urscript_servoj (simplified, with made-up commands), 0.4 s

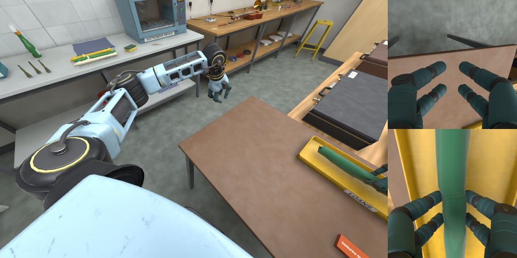R joints 92 47 -111 52 -80 66 21, 612 -443 55, 16 -5 -99, -94 29 -17, 24, tips 19 -19 130, 19 21 132, -19 21 132, -19 -18 132. L joints 76 43 -67 83 -108 82 18, 618 223 151, 33 -11 -94, 89 -29 35, 16, tips 19 16 131, 19 -16 131, -19 -16 131, -19 16 131. Torso joints 660. Base. Camera 117 41 553, 51 35 -79, 56 -83 0
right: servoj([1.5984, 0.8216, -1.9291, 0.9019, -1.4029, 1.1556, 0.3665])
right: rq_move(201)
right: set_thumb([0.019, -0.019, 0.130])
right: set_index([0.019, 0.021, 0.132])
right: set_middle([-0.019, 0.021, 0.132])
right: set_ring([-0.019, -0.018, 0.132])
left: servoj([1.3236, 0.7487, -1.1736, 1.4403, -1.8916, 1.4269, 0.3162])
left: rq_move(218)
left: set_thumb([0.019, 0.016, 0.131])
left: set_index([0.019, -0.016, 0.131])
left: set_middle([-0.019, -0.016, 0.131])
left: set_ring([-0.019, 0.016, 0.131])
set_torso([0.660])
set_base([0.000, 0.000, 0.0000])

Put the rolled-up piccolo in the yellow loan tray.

right: servoj([1.5491, 0.8447, -1.9406, 0.9577, -1.4238, 1.0863, 0.4065])
right: rq_move(235)
right: set_thumb([0.019, -0.003, 0.123])
right: set_index([0.019, -0.007, 0.119])
right: set_middle([-0.019, -0.007, 0.119])
right: set_ring([-0.019, 0.007, 0.119])
left: servoj([1.3233, 0.7495, -1.1735, 1.4414, -1.8916, 1.4267, 0.3166])
left: rq_move(219)
left: set_thumb([0.019, 0.017, 0.131])
left: set_middle([-0.019, -0.017, 0.131])
left: set_ring([-0.019, 0.017, 0.131])
set_base([0.000, 0.000, 0.0002])
